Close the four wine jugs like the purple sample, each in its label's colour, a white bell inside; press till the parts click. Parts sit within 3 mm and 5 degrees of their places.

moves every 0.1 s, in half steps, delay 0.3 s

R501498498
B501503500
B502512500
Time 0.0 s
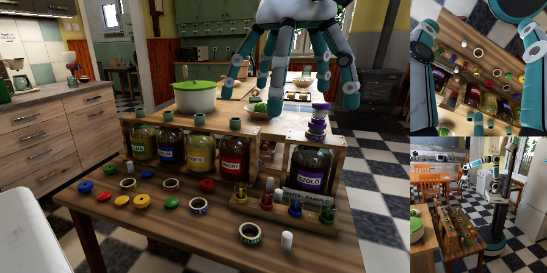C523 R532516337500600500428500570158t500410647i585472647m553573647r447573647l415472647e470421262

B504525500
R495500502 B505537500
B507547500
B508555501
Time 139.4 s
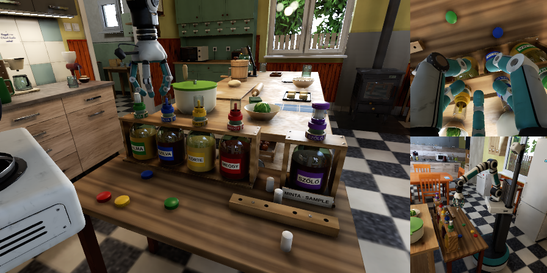C523 R461533426500600500503500600046t500469647i530490646m518525646r482525647l470491647e432426339

R564542423499490497500
R565544426498490499500
R566548428500490500500
R567550431500492500500
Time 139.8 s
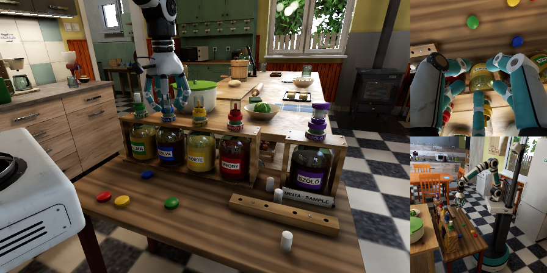C523 R476541408500600500494500600047t500469647i530490646m518525647r482525646l470491647e434424332

R567552431499492497500
R566552433499492497500
R569552436500494500500
R570554439500494500500
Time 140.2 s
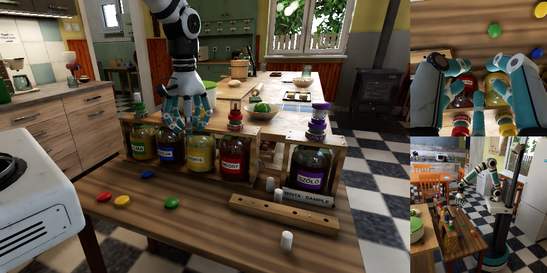C523 R490552393499600500487500599047t500469647i530490646m518525647r482525646l470491647e439425331

R572556440499494497500
R571554442499496497500
R572554444
R574554445501498498500
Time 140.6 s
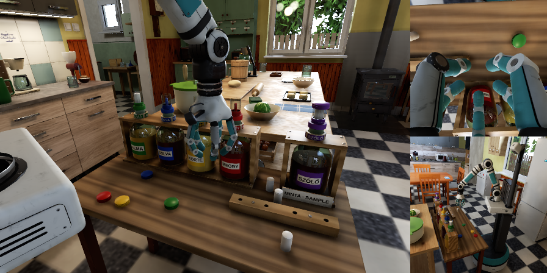C523 R505564380499600500482500598047t500469647i530490646m518525647r482525646l470491647e449428333

R578554447501496498500
R578552447
R577552448
R578550451
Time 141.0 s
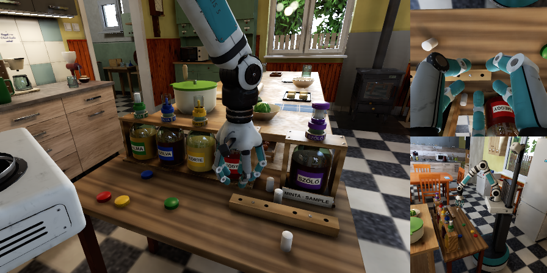C523 R522576368500600500480500598047t500469647i530490646m518525647r482525646l470491647e463435334

R574544456
R564536463
R547526472
R532518481
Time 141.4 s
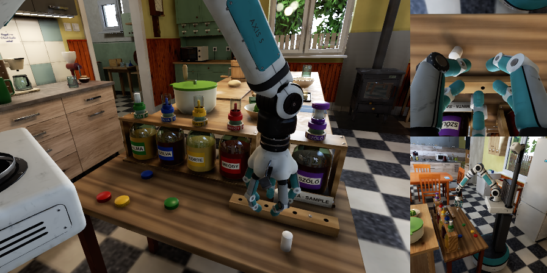C523 R539588357499600500479499598047t500469647i530490646m518525647r482525646l470491647e478445333

R516508489
hold
R498498499
hold
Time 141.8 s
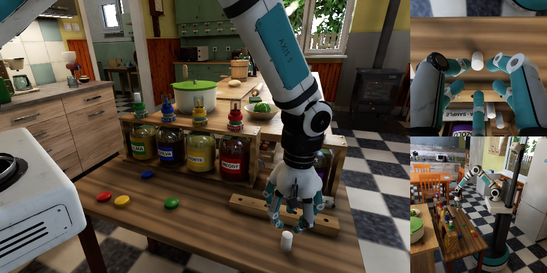C523 R549594351500600500479500598047t500469647i530490646m518525647r482525646l470491647e486452331

hold
hold
R497498501
hold
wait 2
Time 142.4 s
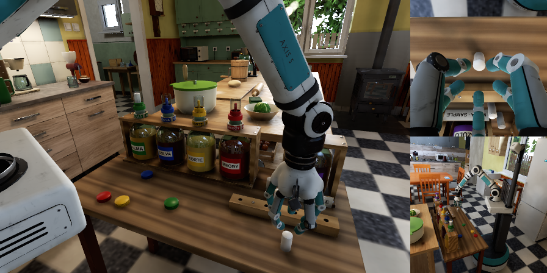C523 R549594351500600500479500598047t500469647i530490646m518525647r482525646l470491647e487453330

R498522499t500503500i497501500m498497500r502498500l504501500
R498544499t500505500i496502500m497496500r503496500l505501500
R498552499t500505500m497496500l505501500
R498546499t500505500i496502500m497496500r503496500l505502500
R498534499t500505500i496501500m497496500r503496500l505502500
